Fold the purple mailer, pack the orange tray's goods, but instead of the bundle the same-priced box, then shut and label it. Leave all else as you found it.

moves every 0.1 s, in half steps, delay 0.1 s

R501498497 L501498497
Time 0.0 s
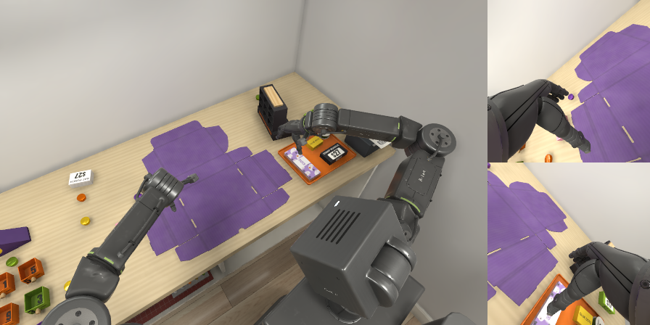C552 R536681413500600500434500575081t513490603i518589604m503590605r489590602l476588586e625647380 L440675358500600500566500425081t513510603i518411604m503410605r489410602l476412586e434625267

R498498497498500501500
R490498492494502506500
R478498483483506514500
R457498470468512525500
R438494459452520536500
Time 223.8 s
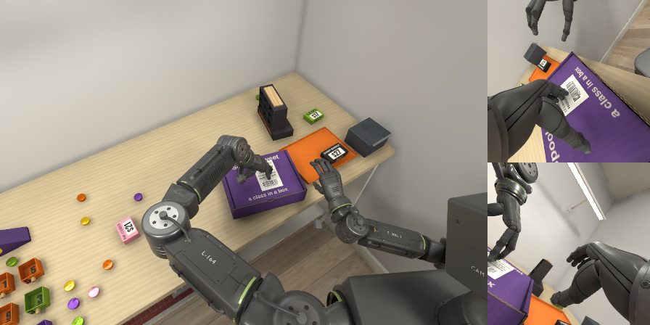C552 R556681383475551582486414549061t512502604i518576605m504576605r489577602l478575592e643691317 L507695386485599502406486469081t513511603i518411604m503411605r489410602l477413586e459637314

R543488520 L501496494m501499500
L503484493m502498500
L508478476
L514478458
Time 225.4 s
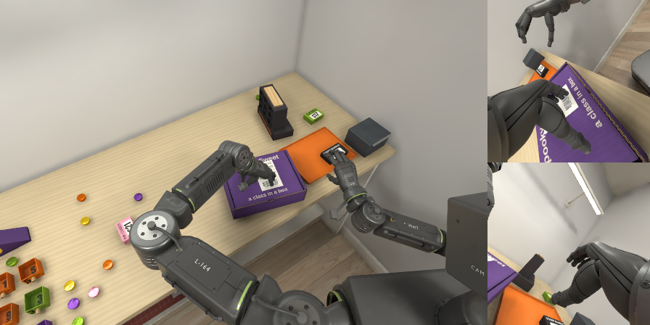C552 R565679388476553581486415551061t512502604i518576605m504576605r489577602l478575592e651688317 L507691377485599502406486469081t513511603i518411604m503410605r489410602l477413586e454636308

Re503494508 L384450444e458476415
L371452440
L373454439
L381458443
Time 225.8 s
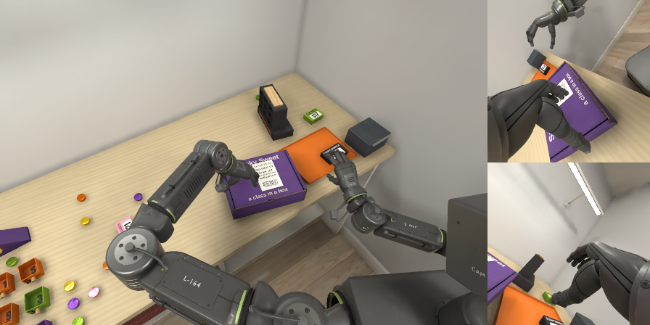C552 R565679387476553581485415551061t512502604i518576605m504576605r489577602l478575592e651687318 L492682370485599503406486469081t513511603i518411604m503410605r489410602l477413586e448632296

L403464453
L428474465
L457484477
hold
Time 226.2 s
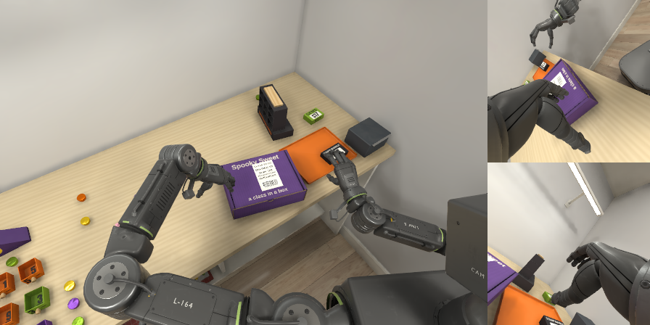C552 R565679387476553581485415551061t512502604i518576605m504576605r489577602l478575592e651687318 L475676362485599503406487469081t513511603i518411604m503410605r489410602l477413586e444630284

hold
hold
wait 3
L503498498
R504498495
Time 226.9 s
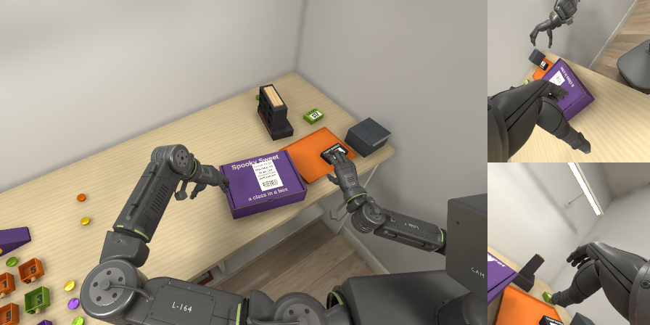C552 R565679387476553581485415551061t512502604i518576605m504576605r489577602l478575592e651687318 L472675361485599502406486469081t513511603i518411604m503410605r489410602l477413586e444630283

hold
hold
hold
hold
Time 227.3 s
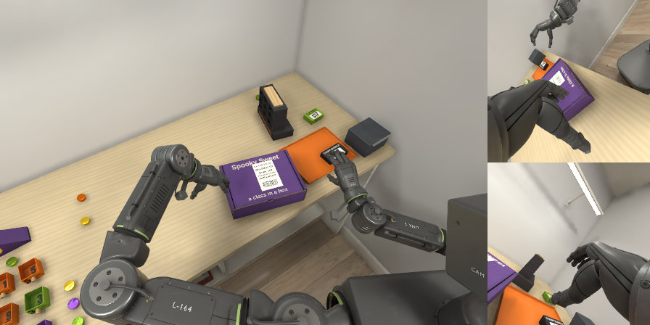C552 R565679387476553581485415551061t512502604i518576605m504576605r489577602l478575592e652687318 L472675361485599502406486469081t513511603i518411604m503410605r489410602l477413586e444630283

hold
hold
hold
hold
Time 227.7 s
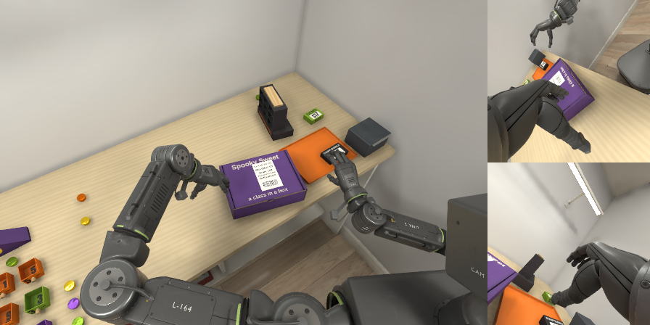C552 R565679387476553581485415551061t512502604i518576605m504576605r489577602l478575592e652687318 L472675361485599502406486469081t513511603i518411604m503410605r489410602l477413586e444630283

hold
hold
hold
hold
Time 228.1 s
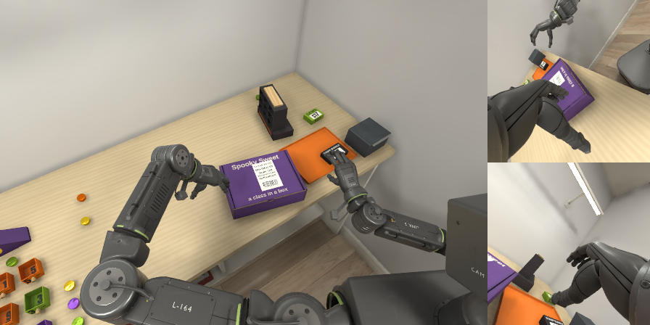C552 R565679387476553581485415551061t512502604i518576605m504576605r489577602l478575592e652687318 L472675361485599502406486469081t513511603i518411604m503410605r489410602l477413586e444630283

done
